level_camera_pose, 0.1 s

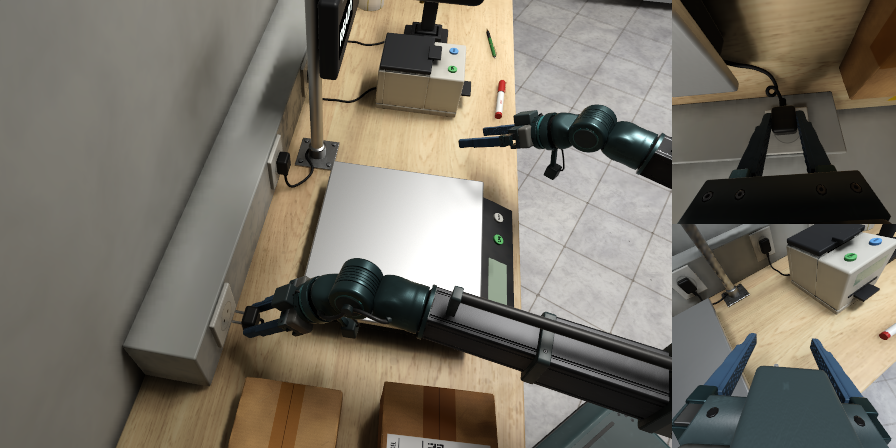R 303 778 797, -65 58 50, 72 25 65, 80. L -133 809 389, -69 71 14, -19 1 -98, 35. Camera 887, 0 81 59, 100 -1 0
R576695449435558550572525565080 L467702347431571514481501402035

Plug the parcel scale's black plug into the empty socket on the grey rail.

L467702347430570513482500402000
